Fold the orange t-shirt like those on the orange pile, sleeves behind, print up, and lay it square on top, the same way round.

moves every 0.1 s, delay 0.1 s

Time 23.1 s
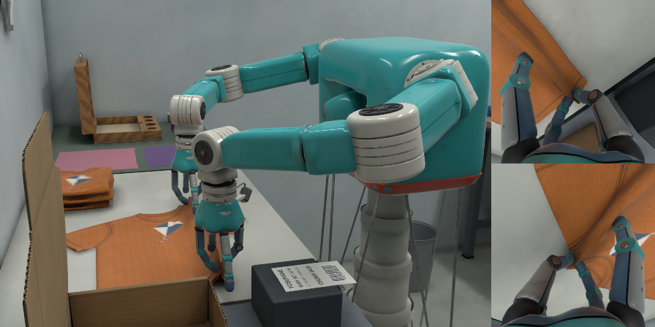C516 R465608551500600500403500476000t500497624i575500622m500510623r424500622e485550621 L488608467500600500597500525000t500506623i576500622m500492623r424500622e546542425

R497484503500500502500 L497484502500500502500
R496484503500500502500 L496483503500500502500
R495483503499500502500 L495483503499500502500
R494483504499500502500e498488505 L494483504499500502500
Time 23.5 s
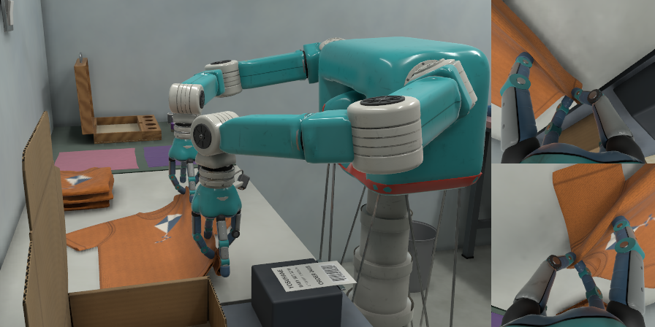C516 R463602552498600500403498476000t500497624i575500622m500510623r424500622e484547622 L486602468497600500597503525000t500506623i576500622m500492623r424500622e545539425

R494484504499500503500 L494483504499500502500
R493484504 L494483504500500502500
R492483505500500502500 L493484504500500502500
R492483505500500502500 L491484504499500503500
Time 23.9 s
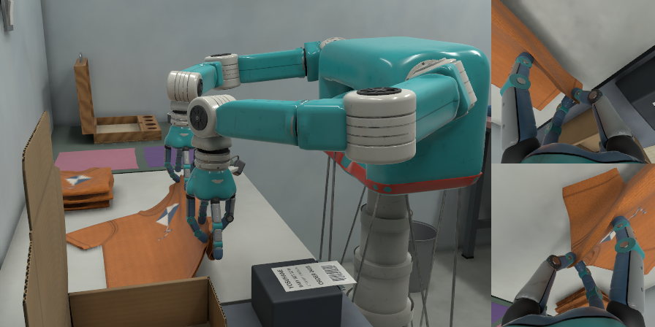C516 R460595554494600498403494476000t500497624i575500622m500510623r424500622e483542624 L483595470494600499597506525000t500506623i576500622m500492623r424500622e543536426

R492484505500500503500 L491484504
R491485505 L492484505500500502500
R491486505499500502500 L492486505500501502500
R491487505499500502500t500528476 L491487505499500502500
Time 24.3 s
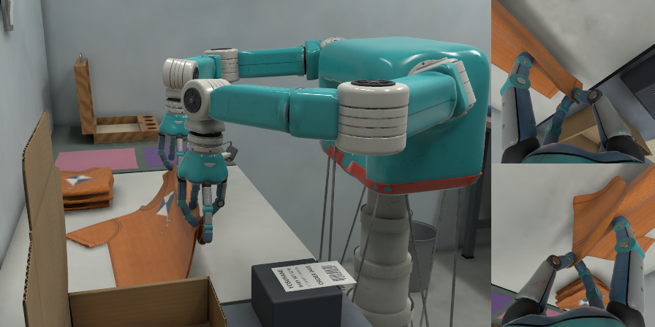C516 R456589556491600498403491476000t500497624i575500622m500510623r424500622e483538625 L479589472491600498596509525000t500506623i576500622m500492623r424500622e541534428

R491487505499500502500 L491487505499500502500
R491488505500500502500 L491488504499500502500
R491489505500500502500 L492488504500500502500
R492490504500500502500 L493489504500500502500
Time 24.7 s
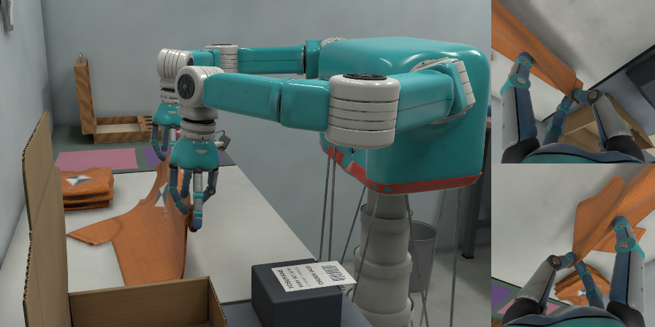C516 R451584558488599497404488476000t500497624i575500622m500510623r424500622e483536627 L474584474488599497596512524000t500506623i576500622m500492623r424500622e538532430

R493490504 L493490504
R493491504499500501500 L493492503499500501500
R494493504499500501500 L494493503
R497495502500500501500 L497495502500500501500
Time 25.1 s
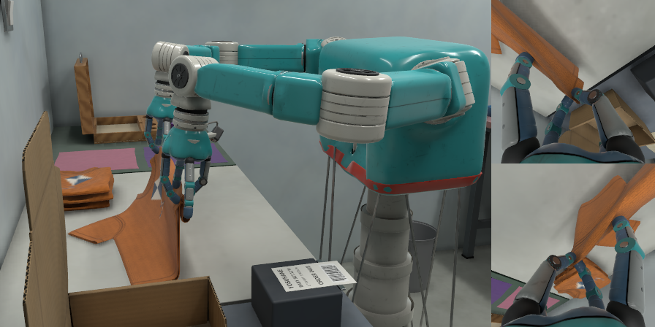C516 R448580560487599497404486476000t500497624i575500622m500510623r424500622e483534628 L471580475487599497596514524000t500506623i576500622m500492623r424500622e535531433

R500497501
hold
hold
hold
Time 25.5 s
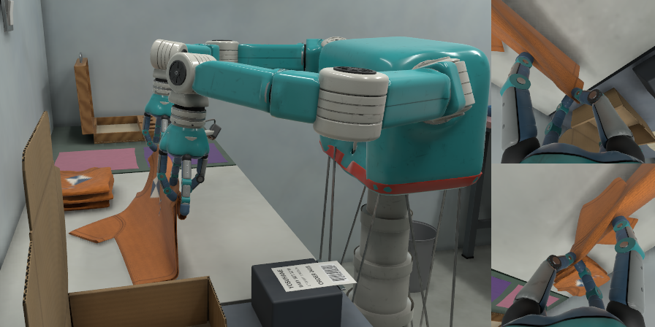C516 R447579560486599496404485476000t500497624i575500622m500510623r424500622e483533628 L470579476486599496596515524000t500506623i576500622m500492623r424500622e535530433

hold
hold
hold
hold
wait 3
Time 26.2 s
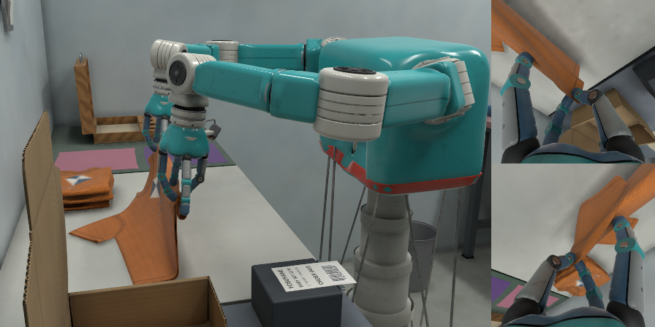C516 R447579560486599496404485476000t500497624i575500622m500510623r424500622e483533628 L470579476486599496596515524000t500506623i576500622m500492623r424500622e535530433

hold
hold
hold
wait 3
R503500500500500501500 L503501501500500501500
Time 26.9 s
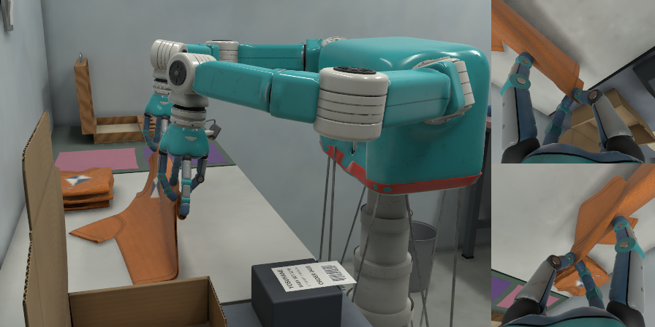C516 R447579560486599496404485476000t500497624i575500622m500510623r424500622e483533628 L470579476486599496596515524000t500506623i576500622m500492623r424500622e535530433

R505503501 L505503502
R506504502499500502500 L506504501499500501500
R506505502 L506505502499500502500
R507506502499500502500 L507506502
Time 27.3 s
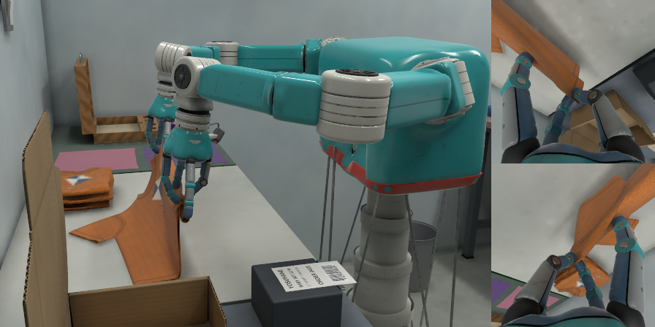C516 R448581561484599496404483476000t500497624i575500622m500510623r424500622e483534630 L471581476484599496596517524000t500506623i576500622m500492623r424500622e535531432

R507506503 L507506502500500502500
R507505503500500502500 L507505503500500503500
R508506503500500502500 L508506503499500503500
R509507503499500502500 L509507502499500502500
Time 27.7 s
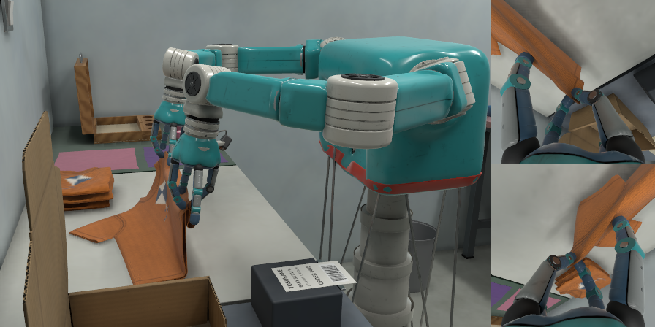C516 R451584562481598495405480476000t500497624i575500622m500510623r424500622e483536633 L474584477480598495595520524000t500506623i576500622m500492623r424500622e537532431

R509507503499500502500 L509507503500500502500
R509507503499500503500e501502508 L509507503499500502500
R510508503e501503508 L510508503499500502500
R511508503499500502500e501505507 L510509503499500503500
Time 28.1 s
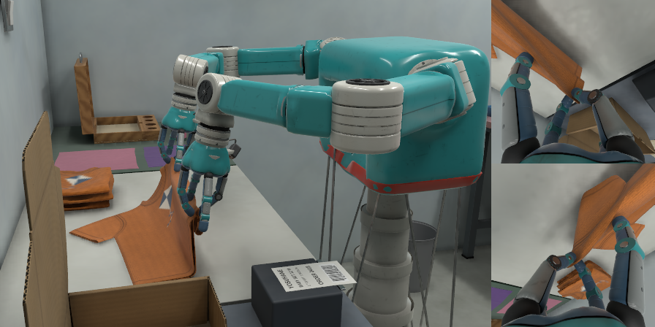C516 R454588563477597494406476477000t500497624i575500622m500510623r424500622e483538636 L477588478477597494594523524000t500506623i576500622m500492623r424500622e539534429

R511509503499500502500e501505506 L510509503
R510508503500500503500 L510508503500500502500
R510509503500500503500 L511509503500500503500
R512509503499500502500 L512510503499500503500
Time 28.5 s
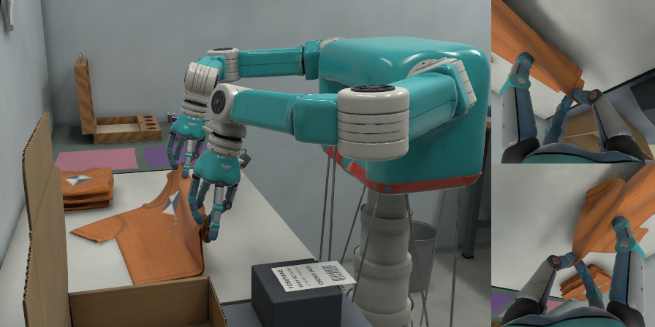C516 R458593564474596494407473477000t500497624i575500622m500510623r424500622e484540638 L481592480474596494593527524000t500506623i576500622m500492623r424500622e541536427

R512509504499500502500 L512510503499500503500
R512509504499500503500 L511509503499500503500
R512509503499500503500 L511509503499500503500
R512509503499500503500 L512509504
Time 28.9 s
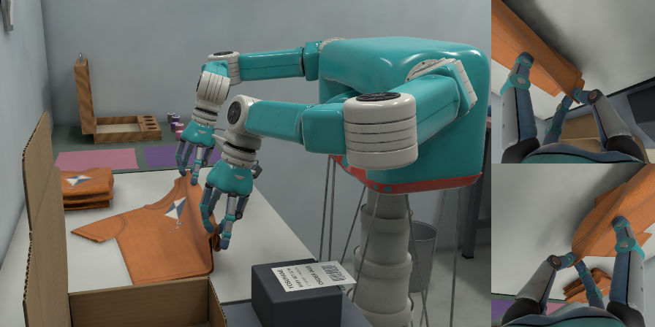C516 R463597565470595492408469477000t500497624i575500622m500510623r424500622e484543641 L486597481470595492592531523000t500506623i576500622m500492623r424500622e544538426

R512509504 L512509504500500502500
R512509504500500502500 L512509503499500503500
R512508503499500503500 L512508503499500503500
R512508503499500503500 L512508503499500503500
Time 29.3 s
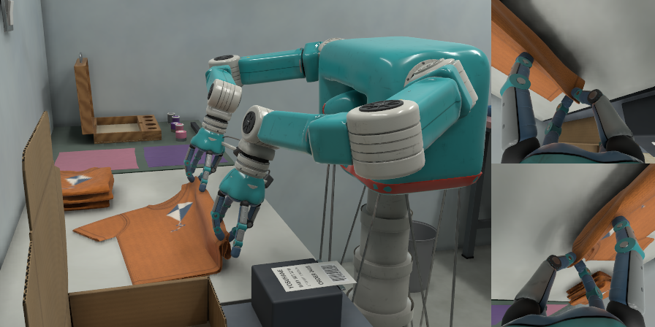C516 R468602567466594492409465477000t500497624i575500622m500510623r424500622e485546643 L491602482466594491591535523000t500506623i576500622m500492623r424500622e545541425

R512508504499500503500 L512508503499500503500
R512507503 L512508503
R512506503499500502500 L512507503500500502500
R512506503499500502500 L511506503499500503500
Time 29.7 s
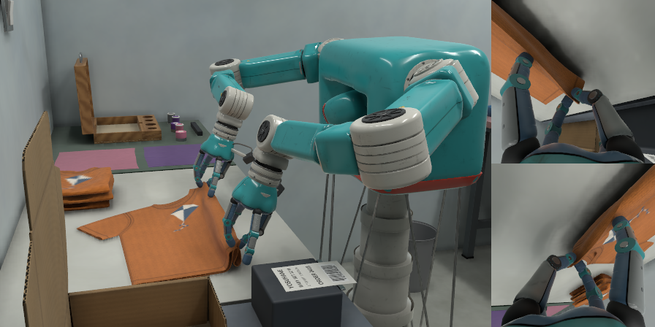C516 R473606568463592490410462478000t500497624i575500622m500510623r424500622e486549645 L496606483463592491590538523000t500506623i576500622m500492623r424500622e547544424

R511506503500500502500 L511506503
R511505503500500502500 L511505503500500501500
R511504503 L511504503500500501500
R511504503e500502500 L511504503
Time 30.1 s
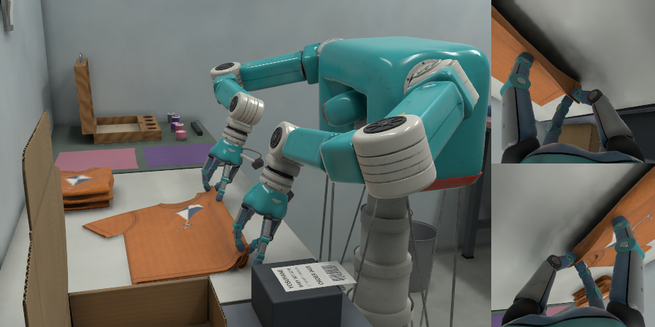C516 R477608569460591490412459478000t500497624i575500622m500510623r424500622e487552645 L500608485460591490588541523000t500506623i576500622m500492623r424500622e548547424

R510504503500500501500 L510504503500500501500
R509503502 L509504502
R509503502 L509503502499500501500
R509502502500500501500 L509502502
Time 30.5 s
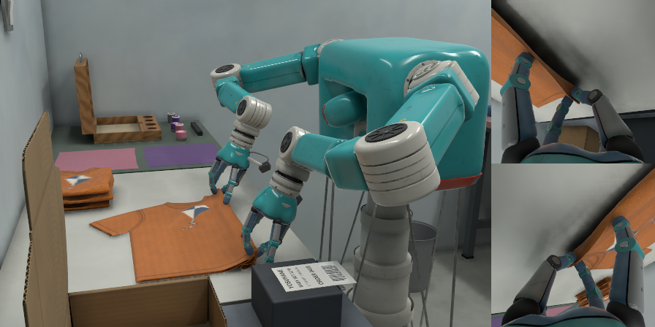C516 R481611570459591490412458478000t500497624i575500622m500510624r424500622e487553645 L504611486459591490588542522000t500506623i576500622m500492623r424500622e550549424

R508502503 L508502502500500501500
R508502502 L508502502
R507501502 L507502502
R504500501
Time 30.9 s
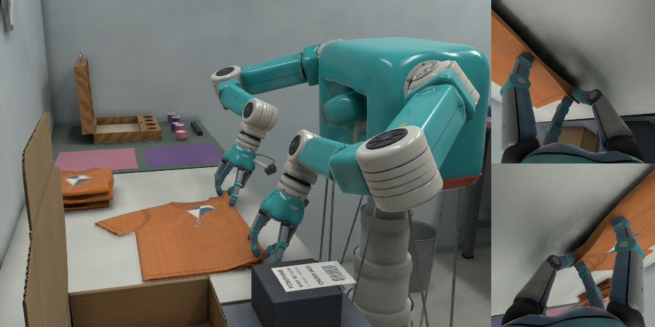C516 R484612571458590490412457478000t500497624i575500622m500510624r424500622e487555645 L507612486458590489587543522000t500506623i576500622m500492623r424500622e550551424

R501499501499500501500 L502499500
R501499500
R501499500500500500500
hold
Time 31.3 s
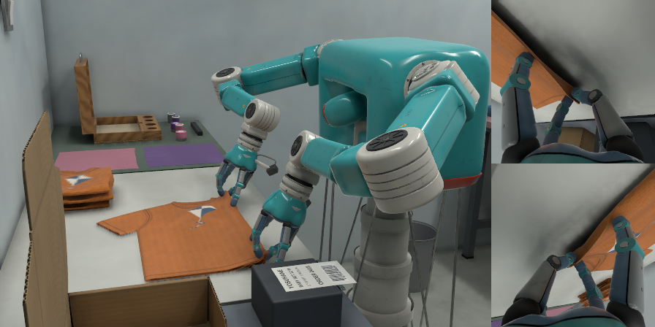C516 R485613571458590489413456478000t500497624i575500622m500510624r424500622e488556646 L508613487458590490587543522000t500506623i576500622m500492623r424500622e550551424

hold
hold
hold
hold
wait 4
